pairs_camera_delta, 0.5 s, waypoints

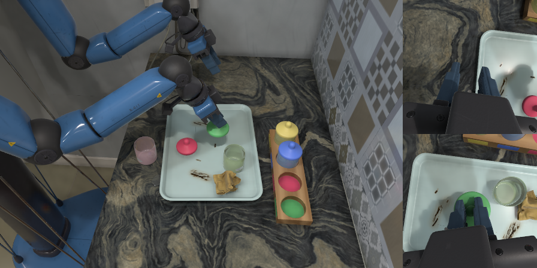R 49 -40 869, 48 44 76, 32 72 -62, 16. L 44 -216 990, 50 60 63, -8 75 -65, 32. Base. Camera 752, -1 -66 -75

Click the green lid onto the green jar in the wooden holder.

R: position x=+14 y=+18 z=-12 rotation rx=+0.0 ry=+0.0 rz=-0.1 grip=-16 | L: position x=+0 y=+0 z=+0 | base forward=+0 left=+0 turn_left=+0.0
